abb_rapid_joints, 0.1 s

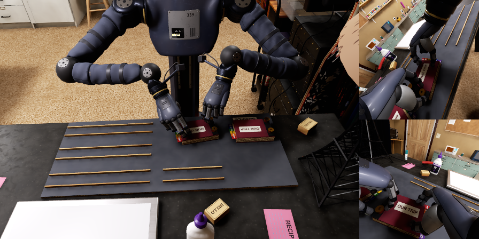R joints 63 41 -80 124 32 -62 88, 481 -14 813, 3 43 -90, 99 13 9, 46, tips 16 16 125, 23 78 125, 6 78 125, -10 40 66, -22 40 59. L joints 46 40 -54 131 43 -85 39, 437 81 819, 0 0 -100, -84 54 0, 22, tips 16 -28 124, 24 -66 125, 6 -65 125, -10 -40 65, -21 -39 59. Torso joints 572. Base. Camera 1180 -25 1491, -74 -1 -68, 2 100 -4
T_ROB_R: MoveAbsJ [62.6,41.0,-79.5,123.6,31.7,-61.7,88.0], vmax, fine, tool0;
T_ROB_R: g_MoveTo 46.5;
T_ROB_R: Set_thumb [15.7,16.4,124.5];
T_ROB_R: Set_index [23.3,77.7,125.2];
T_ROB_R: Set_middle [6.5,78.0,125.2];
T_ROB_R: Set_ring [-9.7,40.0,66.0];
T_ROB_R: Set_little [-21.7,39.5,59.4];
T_ROB_L: MoveAbsJ [46.3,39.6,-54.0,130.7,42.7,-85.3,39.0], vmax, fine, tool0;
T_ROB_L: g_MoveTo 22.5;
T_ROB_L: Set_thumb [15.6,-28.1,124.5];
T_ROB_L: Set_index [23.7,-65.6,125.4];
T_ROB_L: Set_middle [6.3,-65.4,124.9];
T_ROB_L: Set_ring [-10.3,-40.0,65.4];
T_ROB_L: Set_little [-21.4,-39.5,59.5];
Set_torso [571.6];
Set_base [0.0,0.0,0.0];

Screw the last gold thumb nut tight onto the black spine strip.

T_ROB_R: MoveAbsJ [61.5,40.7,-80.2,122.9,29.4,-61.4,88.3], vmax, fine, tool0;
T_ROB_R: g_MoveTo 48.4;
T_ROB_R: Set_thumb [8.7,14.5,124.5];
T_ROB_R: Set_index [23.3,77.6,125.2];
T_ROB_R: Set_middle [6.4,78.3,125.1];
T_ROB_R: Set_ring [-9.8,40.0,65.6];
T_ROB_R: Set_little [-21.6,39.6,59.5];
T_ROB_L: MoveAbsJ [48.8,39.1,-52.4,127.5,45.9,-85.4,36.7], vmax, fine, tool0;
T_ROB_L: g_MoveTo 22.6;
T_ROB_L: Set_thumb [15.7,-28.0,124.7];
T_ROB_L: Set_index [23.8,-65.6,125.8];
T_ROB_L: Set_middle [6.3,-65.5,125.0];
T_ROB_L: Set_ring [-10.4,-40.0,65.6];
T_ROB_L: Set_little [-21.1,-39.5,59.5];
